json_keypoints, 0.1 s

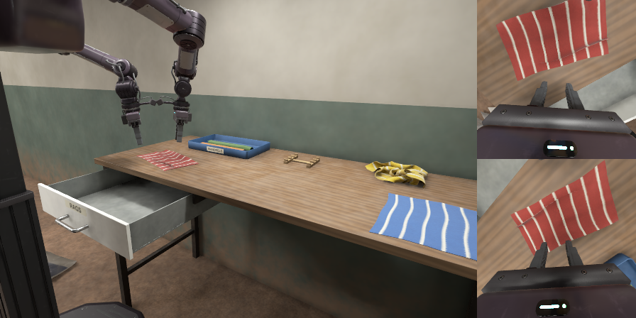R 519 -106 948, -10 9 -99, 72 70 -1, 36. L 418 16 947, 10 -9 -99, -72 -70 -1, 37. Base. Camera -432 -832 1202, 87 41 -28, 42 -91 0
{"right": {"points": [530.9, -117.5, 1067.3, 498.9, -125.7, 948.6, 539.0, -86.9, 948.2]}, "left": {"points": [406.8, 27.0, 1065.9, 398.0, -3.7, 946.8, 438.6, 36.0, 947.1]}, "base": [0.0, 0.0, 0.000]}

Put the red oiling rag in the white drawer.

{"right": {"points": [549.2, -102.3, 1058.0, 517.7, -113.6, 939.3, 552.9, -69.6, 939.2]}, "left": {"points": [420.9, 7.4, 1057.1, 417.4, -25.5, 938.3, 452.7, 18.9, 938.5]}, "base": [-0.2, 0.1, 0.000]}
